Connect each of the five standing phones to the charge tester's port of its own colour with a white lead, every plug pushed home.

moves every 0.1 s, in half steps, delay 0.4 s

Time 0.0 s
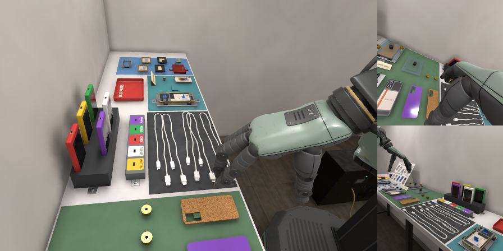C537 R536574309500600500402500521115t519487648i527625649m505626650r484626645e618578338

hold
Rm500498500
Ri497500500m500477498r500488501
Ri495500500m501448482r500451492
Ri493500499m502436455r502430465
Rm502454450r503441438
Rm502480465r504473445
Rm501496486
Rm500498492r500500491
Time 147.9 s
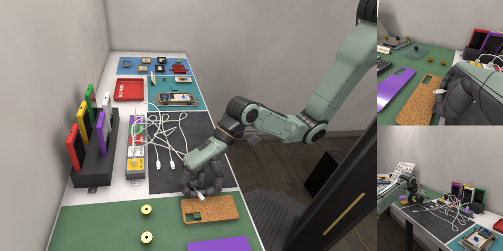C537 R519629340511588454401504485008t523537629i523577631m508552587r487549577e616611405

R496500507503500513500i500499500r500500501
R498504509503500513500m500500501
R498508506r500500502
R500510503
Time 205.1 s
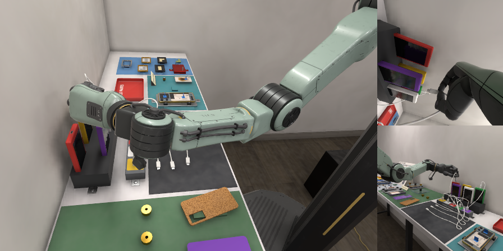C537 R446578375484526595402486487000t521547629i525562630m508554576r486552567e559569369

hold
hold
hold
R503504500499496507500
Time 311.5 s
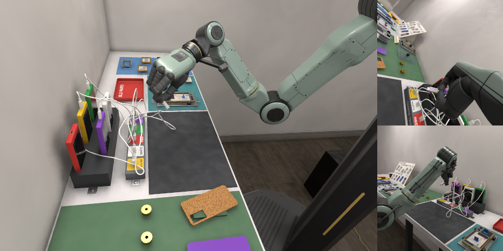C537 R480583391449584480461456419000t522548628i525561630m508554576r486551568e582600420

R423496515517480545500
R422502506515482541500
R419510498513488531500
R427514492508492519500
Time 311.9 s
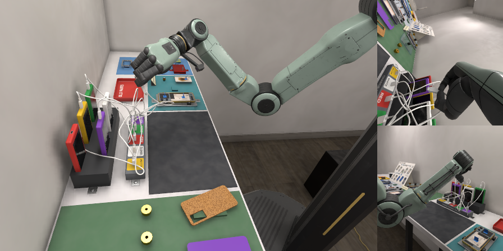C537 R462577400424562479493460408000t522548628i525561630m508554576r486551568e575594425

R448516488504496508500
R469514490
R489510494
R498506499
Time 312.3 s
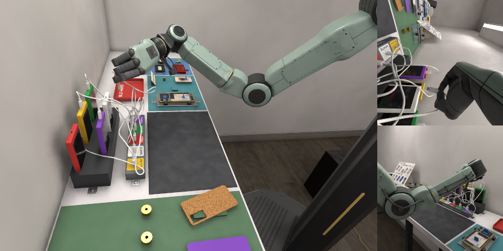C537 R444578401413542474514471405000t522548628i525561630m508554576r486551568e564586427

R502506501
R500504500
hold
hold
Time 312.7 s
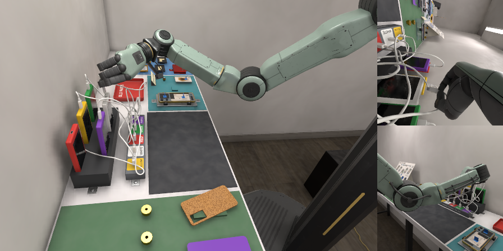C537 R438580399412541474515472405000t522548628i525561630m508554576r486551568e562584427

hold
R501502498505508504500
R503504497512514507500
R502506494515516507500
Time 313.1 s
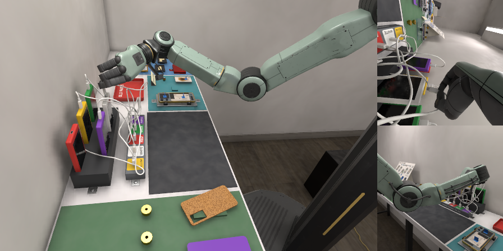C537 R438581399412541474515472405000t522548628i525561630m508554576r486551568e562584427

R501504496513516506500
R501504498507510504500
hold
R500502500
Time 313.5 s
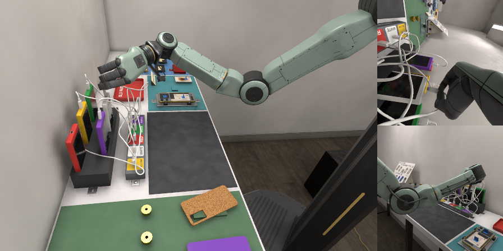C537 R438582399409539484508480402000t522548628i525561630m508554576r486551568e566588424

hold
hold
hold
hold
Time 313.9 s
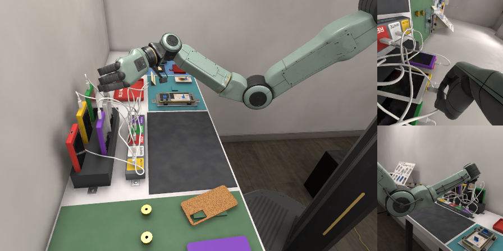C537 R438582399408538490504483402000t522548628i525561630m508554576r486551568e567589422

hold
R500502500
hold
R500502500
R500504500
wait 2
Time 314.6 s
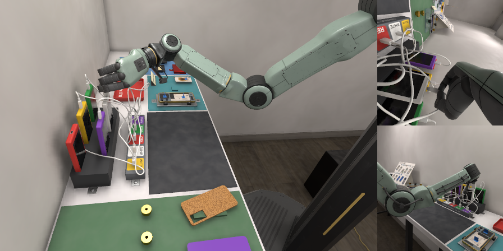C537 R438583399408538490504483402000t522548628i525561630m508554576r486551568e567589422

hold
hold
R500500500
R500498500
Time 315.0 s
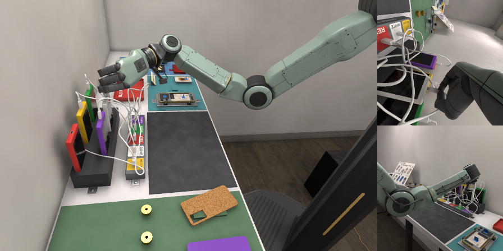C537 R438583399408538490504483402000t522548628i525561630m508554576r486551568e568589422

hold
R497498500
hold
R500500500
R500504500
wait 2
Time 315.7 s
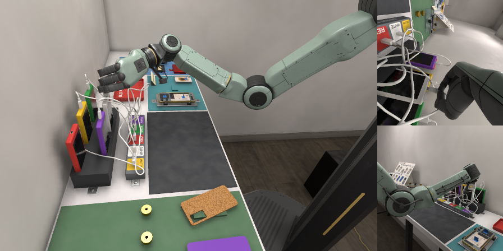C537 R438583399408538490504483402000t522548628i525561630m508554576r486551568e567589422

hold
hold
R500500500
R500498500
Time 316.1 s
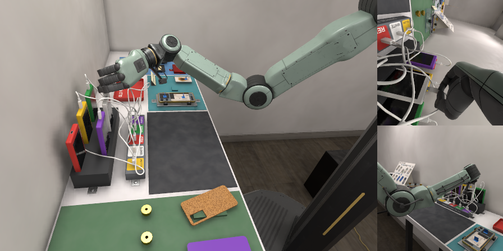C537 R438583399408538490504483402000t522548628i525561630m508554576r486551568e567589422

R500496500
hold
hold
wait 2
R500498500
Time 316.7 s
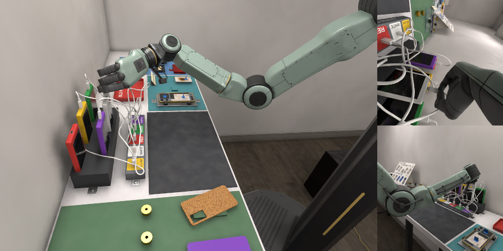C537 R438583399408538490504483402000t522548628i525561630m508554576r486551568e567589422

hold
hold
hold
R499500502
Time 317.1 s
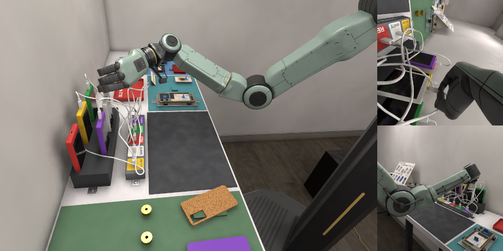C537 R438582399408538490504483402000t522548628i525561630m508554576r486551568e567589422

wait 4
R500502500
R500504500
R500504500
R500504500
hold
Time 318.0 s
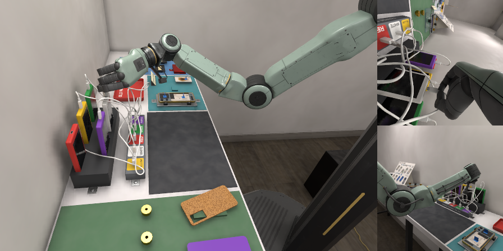C537 R438582399408538490504483402000t522548628i525561630m508554576r486551568e567589422

hold
hold
hold
hold
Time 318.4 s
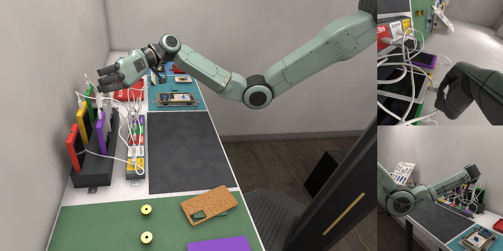C537 R438583399408538490504483402000t522548628i525561630m508554576r486551568e567589422

hold
R501504498
hold
R501504498
hold
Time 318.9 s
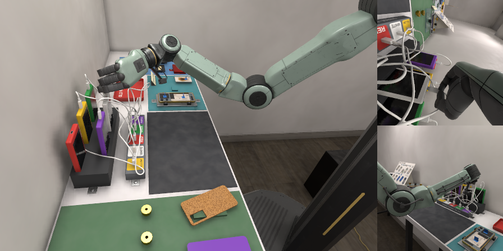C537 R438583399408538490504483402000t522548628i525561630m508554576r486551568e567589422

hold
R500506500
hold
hold
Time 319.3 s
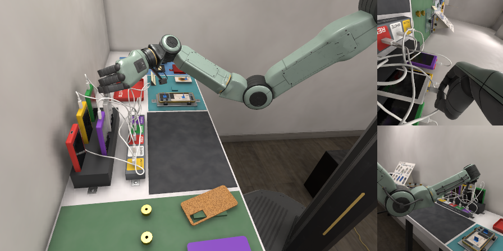C537 R438583399408538490504483402000t522548628i525561630m508554576r486551568e567589422

R500504500
hold
hold
R500506500
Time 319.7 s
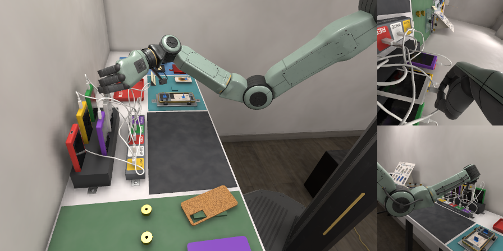C537 R438583399408538490504483402000t522548628i525561630m508554576r486551568e568590422

hold
R501508498
hold
R500508500
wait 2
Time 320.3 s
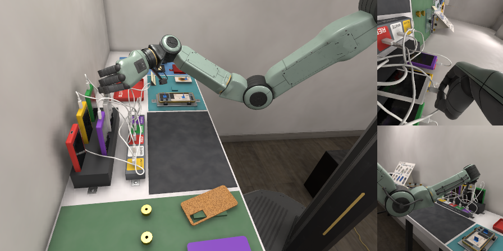C537 R438583399408538490504483402000t522548628i525561630m508554576r486551568e568590422

R500510500
hold
R500512500
hold
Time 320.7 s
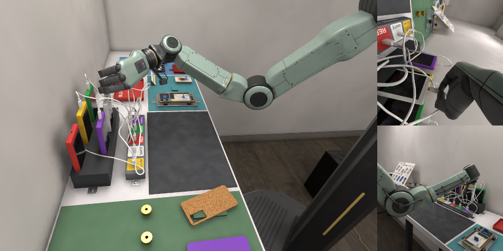C537 R438583399408538490504483402000t521548628i525561630m508554576r486551568e568590422

R498512499
R498514499500500500500
hold
R499514502
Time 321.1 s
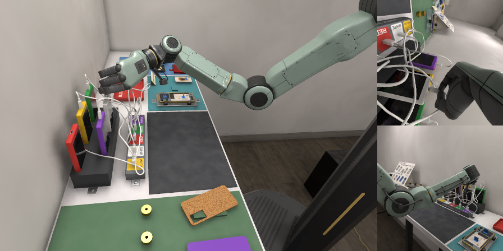C537 R438584399408538490504483402000t521548628i525561630m508554576r486551568e568590422

hold
R498514499
R498514499
hold
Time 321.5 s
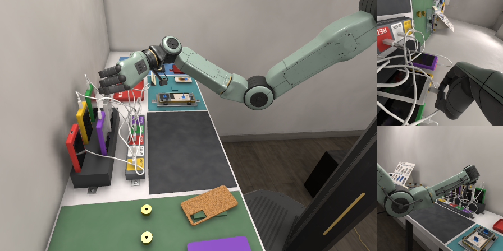C537 R438584399408537490504483402000t521548628i525561630m508554576r486551568e568590422

hold
R499516502
R499518502
R499520502
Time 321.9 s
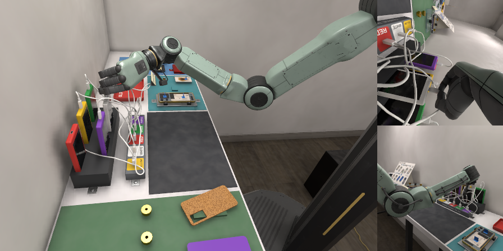C537 R438584399408537490504483402000t521548628i525561630m508554576r486551568e568590422

R498520499
R498518499
hold
hold
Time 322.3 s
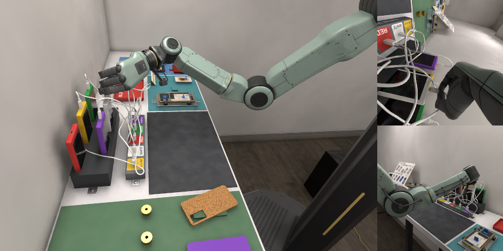C537 R438585399408537490504483402000t521548628i525561630m508554576r486551568e568590422

R497520500
hold
R498520499
R498522499
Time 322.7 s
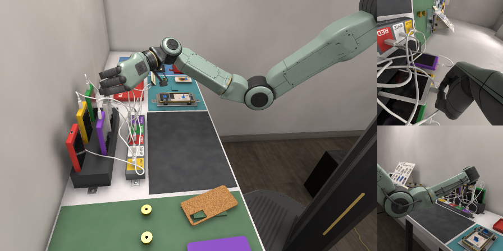C537 R438585399408537490504483402000t521548628i525561630m508554576r486551568e568590422

R497522500
hold
R497522497
hold
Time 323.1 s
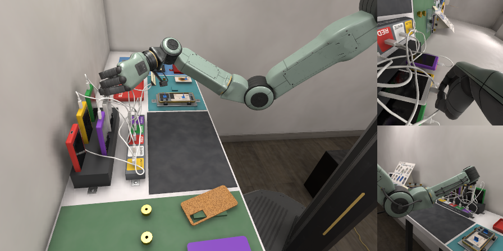C537 R438585399408537490504483402000t521548628i525561630m508554576r486551568e568590422

hold
R498516499
R498510499
R498506499
R498502499
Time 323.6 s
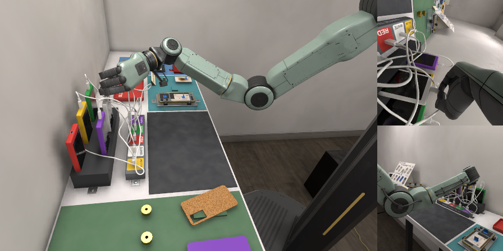C537 R438585399408537490504483402000t521548628i525561630m508554576r486551568e568590422

hold
Ri502488493
R500502500
hold
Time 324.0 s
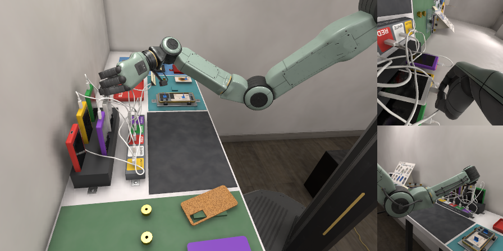C537 R438585399408538490504483402000t521548628i525561630m508554576r486551568e568590422

Rt503512493
Rt502507495i500494495m500499503r500499502
R500502500t501498499i499504499m500498509r500497507
R500500500t501491501i498512501m500500509r500498508
Rt501490502i498514502m500499509r500499507
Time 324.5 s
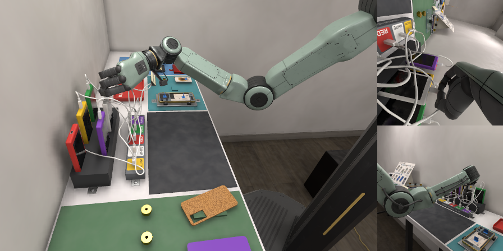C537 R438584399408537490504483402000t521548628i527560630m508554576r486551568e568590422

R498498499t501491502i498511502m500500506r500500506
Rt501493501i499504500
Rt502495501i500499500
Ri500499500
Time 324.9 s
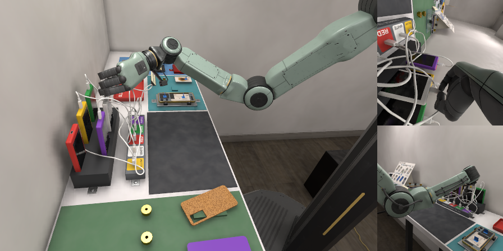C537 R438585399408538490504483402001t521542628i524571630m508553586r486549576e568590422

Rt501499500i500499500
hold
R502500501t500501500
R507500504t500502500
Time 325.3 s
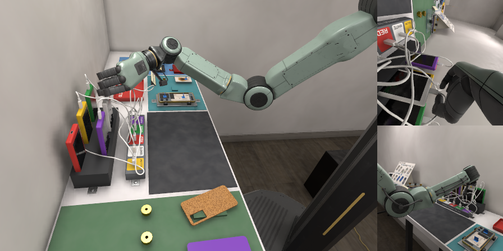C537 R438584399408538490504483402008t523536629i524574631m508553589r486549580e568590422

R513498503
R519498502t499502500
R523498503
R525498505
R522496505
hold
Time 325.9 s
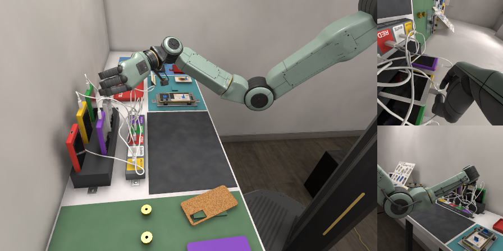C537 R440584399408538490504483402006t523538629i524574631m508553589r486549580e570592422

R503500500
hold
hold
R512480502t500497500i500503500
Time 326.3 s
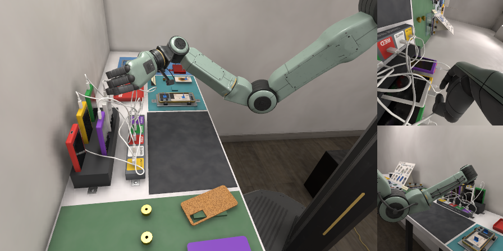C537 R445584400408537490504483402006t522538629i524574631m508553589r486549580e573594422

R526458500499502502500t500496500i499504500
R539442491493510499500
R548436480483520499500i500502500
R543448473474532500500
R533464470467540499500
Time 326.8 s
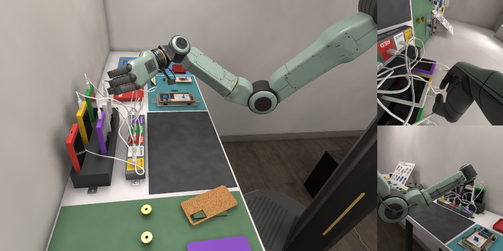C537 R447581400408537490504483402008t522537629i524576631m508553589r486549580e574595422

R524476471467540499500
R519486474470536501500
R515490476475534502500
R513492477476530501500
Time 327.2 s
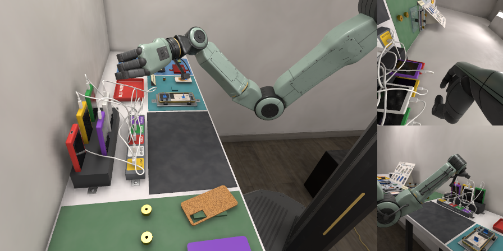C537 R456569396407538502485469406012t522535629i523578631m508553589r486549580e584601416

R511494478479528501500
R509496479479528501500
R509496479479526501500
R508498478480526499500
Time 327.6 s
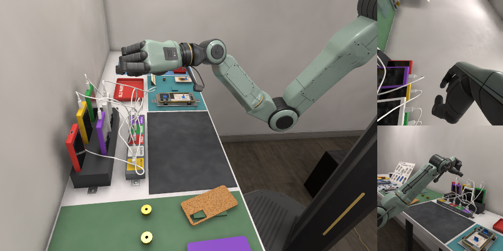C537 R460565392410540518462449423012t522535629i523579631m508553589r486549580e592605409

R508500478480526499500
R507500479480526499500
R507502479480526499500
R506502477479528501500
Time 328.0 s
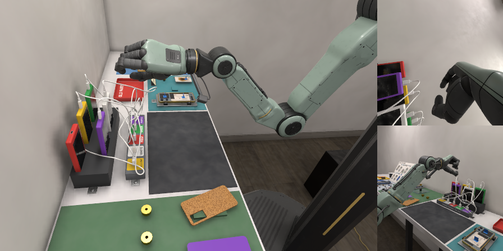C537 R462565387415544529448438441012t522535629i523579631m508553589r486549580e595606404

R506502474476532501500
R506504471474536500500
R505508465470538499500
R505512460464544499500
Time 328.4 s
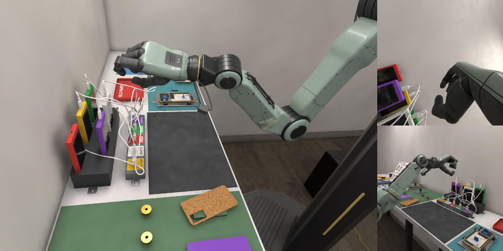C537 R464565382423551539437430467012t522535629i523579631m508553589r486549580e594605398

R504516457462550500500
R502522453460552498500
R501528452458552497500
R497536453461550497500
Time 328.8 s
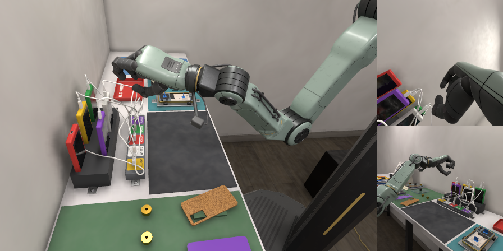C537 R466567376434560545432426497012t522535629i523579631m508553589r486549580e588600387

R494544457463546498500
R493552461466542498500
R493558468470536496500
R490566474474530497500
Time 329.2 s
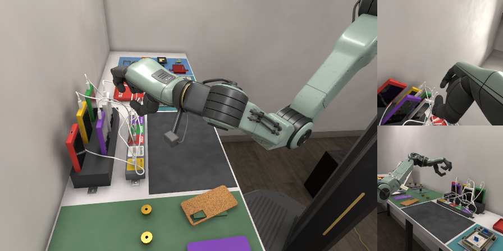C537 R467573366452574547441433545012t522535629i523579631m508553589r486549580e577587372

R487582484486516499500
R484588494
R487570503
R492544504
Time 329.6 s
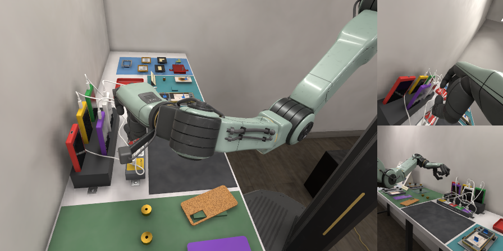C537 R466586358466585540459448575012t522535629i523579631m508553589r486549580e568574363

R497520503
hold
hold
hold
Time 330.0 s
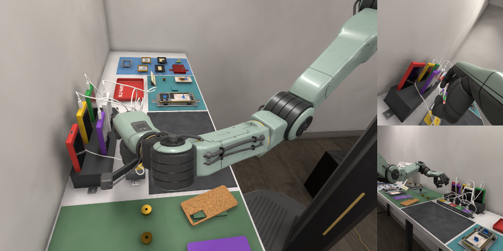C537 R463603357468587539462451578012t522535629i523579631m508553589r486549580e566573363

R494514508496502499500
R487530515494504498500
R481544520490506497500
R477550522487508494500
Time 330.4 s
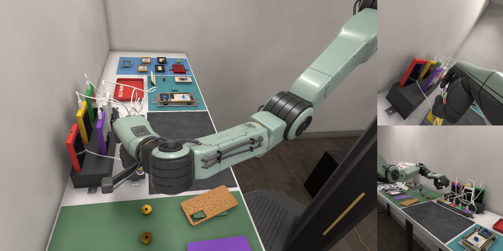C537 R463604357468587538462451579012t522535629i523579631m508553589r486549580e566573364

R477550522488506495500
R479546519493504499500
R486536514
R491522508498500499500
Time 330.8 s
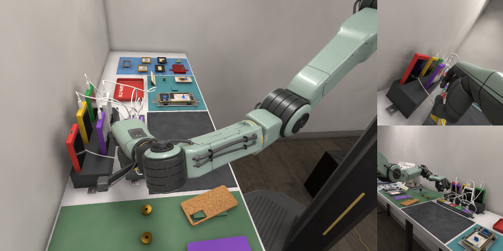C537 R459613361472590533464458583012t522535629i523579631m508553589r486549580e562569365

R497514503
hold
Rr500499501
hold
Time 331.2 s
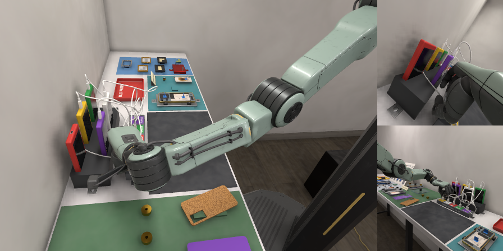C537 R456621364474591531466461585012t522535629i523579631m508553589r486549579e557564366

Rt500502500i500498500
Rt500505500i500495500
R500504500i500495500
Ri501495500
Ri501495500
Rt500501500i501495500
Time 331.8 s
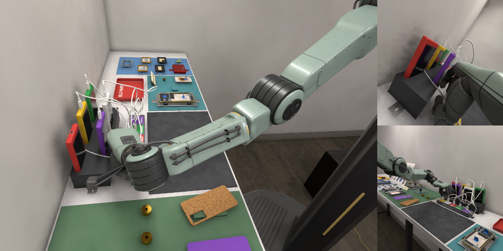C537 R456622364474592531465462586010t522535629i523578631m508553589r486548580e557563366

Rt500502500i500495500
Rt500503500i500495500
Rt500504500i500495500
Rt500505500i501495500
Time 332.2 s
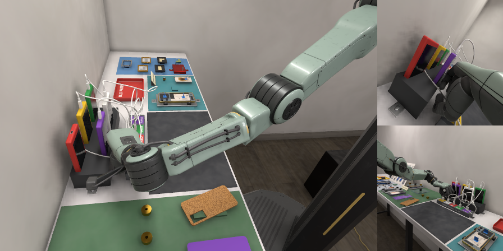C537 R455622364474592531465462586003t522540629i524571631m508553589r486548580e557563366

Rt500505499i501495499
Rt500505499i501495498
Rt501505499i500499499
Rt501502499i500498499
